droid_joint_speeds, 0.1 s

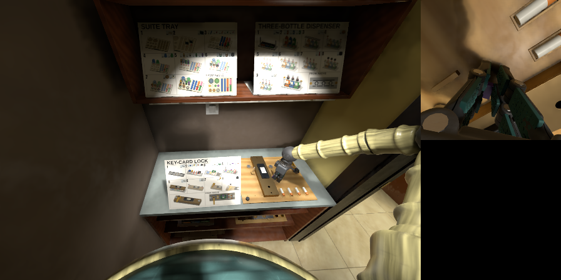R joints 112 54 24 99 -81 -41 -5, 665 -484 32, 0 0 -100, -63 78 0, 13. Torso joints 837. Base. Camera 135 -5 844, 76 -3 -65, -5 -100 0

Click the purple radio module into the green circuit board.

[0.11, 0.15, -0.13, 0.09, -0.07, 0.02, -0.05, 0.94, 0.000, 0.000, 0.000, 0.00]
